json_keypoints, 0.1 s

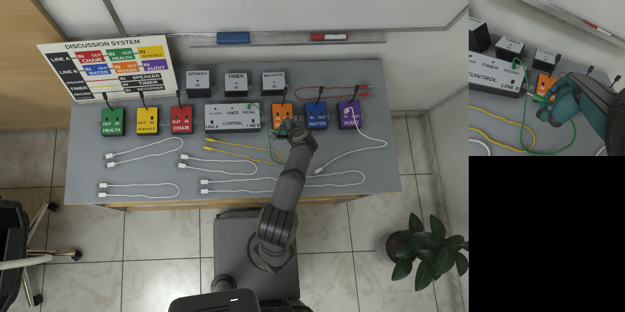R 466 -55 139, -3 37 -93, 92 -35 -17, 1, tips 15 28 90, 16 46 91, 5 38 53. Base. Camera 113 136 1280, 23 -2 -97, -4 -100 2
{"arm": {"points": [470.5, -99.4, 250.0, 456.6, -51.0, 140.5, 476.2, -58.5, 136.8], "thumb": [15.1, 27.9, 90.2], "index": [15.6, 46.0, 91.3], "middle": [5.4, 37.7, 53.0]}, "base": [0.0, 0.0, 0.000]}

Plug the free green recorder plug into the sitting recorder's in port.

{"arm": {"points": [512.7, -55.8, 280.7, 484.3, -29.3, 166.7, 503.7, -32.5, 162.9], "thumb": [17.3, 43.3, 81.6], "index": [19.0, 31.8, 82.0]}, "base": [0.0, 0.2, 0.000]}
